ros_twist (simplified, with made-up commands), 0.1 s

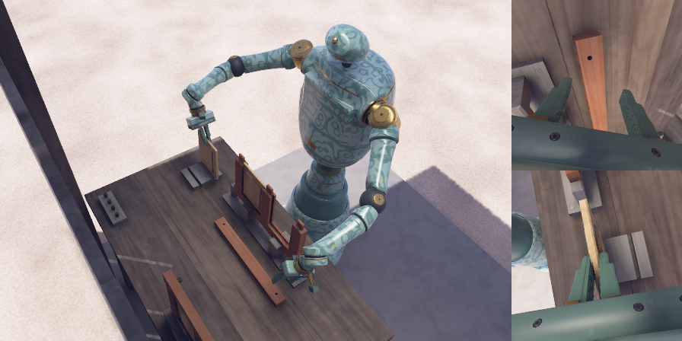R 525 -247 1030, 0 49 -87, 100 0 0, 9. L 602 424 939, 32 -27 -91, 87 -30 39, 63. Base. Camera 1158 961 2388, -40 -53 -75, -83 56 4

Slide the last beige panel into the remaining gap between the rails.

right_twist: {linear: {x: -0.023, y: 0.043, z: 0.108}, angular: {x: -0.01, y: 0.01, z: 0.04}}
right_gripper: {position: 0.000}
left_twist: {linear: {x: 0.000, y: 0.000, z: 0.000}, angular: {x: 0.00, y: 0.00, z: 0.00}}
left_gripper: {position: 0.063}
cmd_vel: {linear: {x: 0.000, y: 0.000}, angular: {z: 0.00}}
